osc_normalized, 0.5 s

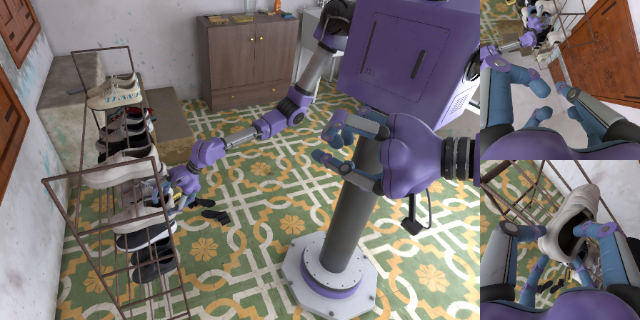R 707 -390 704, 61 -16 -78, -26 -97 0, 78, tips 0 -49 179, 48 0 179, 0 48 179, -50 0 178. L 571 154 1241, 32 -87 -38, 81 46 -37, 14, tips 0 0 179, 34 0 132, 0 -34 132, -34 0 132. Camera 930 397 1562, -45 -62 -64, -81 58 1

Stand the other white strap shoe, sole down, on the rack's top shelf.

[0.000, 0.000, 0.000, 0.000, 0.000, 0.000, 0.31, 0.000, 0.002, 0.000, -0.046, 0.000, 0.000, 0.000, -0.045, 0.000, -0.004, 0.001, 0.001, 0.000, 0.000, 0.000, 0.000, 0.000, 0.000, 0.85, 0.000, 0.000, 0.000, 0.000, 0.000, 0.000, 0.000, 0.000, 0.000, 0.000, 0.000, 0.000]
